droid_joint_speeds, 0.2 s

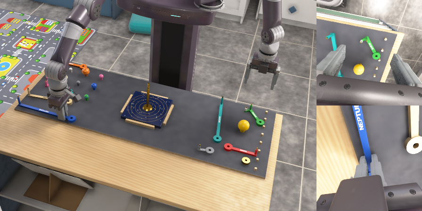R joints 6 94 0 35 0 52 85, 605 -243 21, -1 0 -100, -100 1 1, 11. L joints 51 30 31 100 0 19 -51, 285 468 159, 0 0 -100, 0 100 0, 94. Torso joints 740. Base. Camera 1633 442 1156, -72 -20 -67, -31 95 5

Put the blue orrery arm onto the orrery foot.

[-0.01, -0.51, 0.19, 0.44, -0.01, -0.11, -0.08, 1.00, 0.00, 0.00, 0.00, 0.00, 0.00, 0.00, -0.01, 0.00, 0.000, 0.000, 0.000, 0.00]
